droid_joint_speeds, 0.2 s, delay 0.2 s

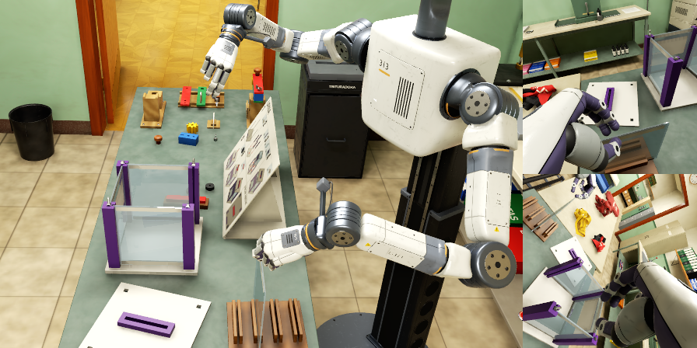R joints -20 64 43 127 91 -71 -42, 429 -380 424, 42 -10 -90, 52 84 15, 22, tips 15 28 124, 24 65 125, 6 66 125, -10 41 66, -21 39 59. L joints 27 35 -29 105 60 -64 20, 540 108 251, -13 -46 -88, -92 38 -6, 9, tips 16 -37 122, 23 -60 124, 6 -61 123, -10 -40 64, -21 -39 58. Torso joints 860. Base. Camera 1145 944 1134, -47 -70 -54, -85 53 5

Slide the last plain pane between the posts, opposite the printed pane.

[0.00, 0.01, -0.01, -0.01, 0.00, 0.01, -0.01, 0.77, 0.000, 0.000, 0.000, 0.000, 0.000, 0.000, 0.000, 0.000, 0.000, 0.000, 0.000, 0.000, 0.000, 0.000, 0.000, 0.01, -0.01, -0.01, -0.01, -0.01, 0.00, 0.00, 0.77, 0.000, 0.000, 0.000, 0.000, 0.000, 0.000, 0.000, 0.000, 0.000, 0.000, -0.001, -0.007, 0.000, 0.000, 0.000, 0.000, 0.000, 0.000, 0.00]
